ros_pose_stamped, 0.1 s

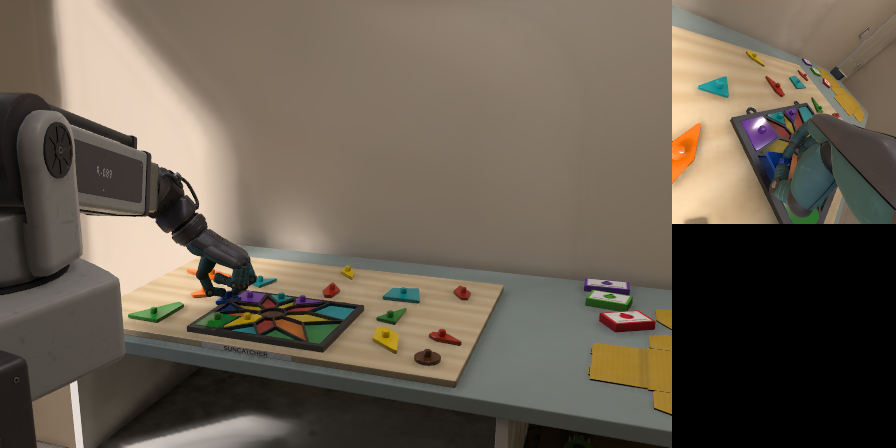R 584 119 40, 0 0 -100, 61 -79 0, 0, tips 18 35 104, 19 58 104, 7 33 77, -8 30 70, -17 31 62. Base. Camera -396 -684 489, 83 49 -24, 51 -86 0
pose: {position: {x: 0.5841, y: 0.1193, z: 0.0396}, orientation: {x: 0.946, y: 0.323, z: -0.001, w: 0.002}}
gripper: {position: 0.0000}
thumb: {thumb_x: 0.0180, thumb_y: 0.0353, thumb_z: 0.1044}
index: {index_x: 0.0189, index_y: 0.0584, index_z: 0.1039}
middle: {middle_x: 0.0067, middle_y: 0.0332, middle_z: 0.0772}
ring: {ring_x: -0.0079, ring_y: 0.0296, ring_z: 0.0697}
little: {little_x: -0.0174, little_y: 0.0312, little_z: 0.0623}
base: {forward: 0.0000, left: 0.0000, turn_left: 0.000}

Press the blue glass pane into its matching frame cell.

pose: {position: {x: 0.5842, y: 0.1192, z: 0.0391}, orientation: {x: 0.946, y: 0.323, z: -0.001, w: 0.002}}
thumb: {thumb_x: 0.0178, thumb_y: 0.0368, thumb_z: 0.1035}
index: {index_x: 0.0194, index_y: 0.0553, index_z: 0.1023}
middle: {middle_x: 0.0066, middle_y: 0.0333, middle_z: 0.0774}
ring: {ring_x: -0.0081, ring_y: 0.0295, ring_z: 0.0684}
little: {little_x: -0.0169, little_y: 0.0316, little_z: 0.0634}
